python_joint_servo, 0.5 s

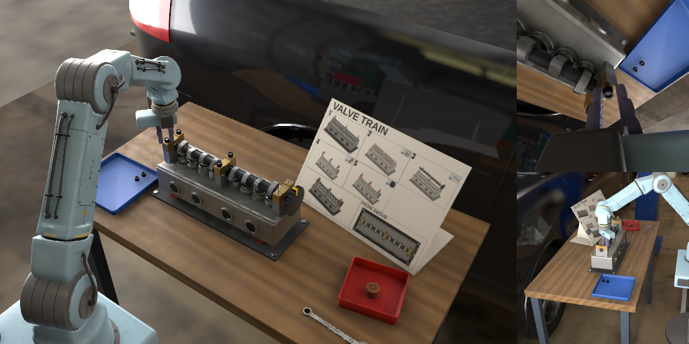R joints -23 34 -3 87 -17 69 133, 582 197 189, 0 0 -100, -73 68 0, 18. Torso joints 493. Base. Camera -224 -666 1030, 63 44 -64, 57 -82 0
arm.servo_j([-0.399, 0.601, -0.058, 1.520, -0.292, 1.197, 2.327])
arm.gripper.move(0.018)
torso.move(0.493)
base.move(0.000, 0.000, 0.000)

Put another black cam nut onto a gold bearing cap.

arm.servo_j([-0.397, 0.592, -0.055, 1.503, -0.307, 1.230, 2.296])
arm.gripper.move(0.022)
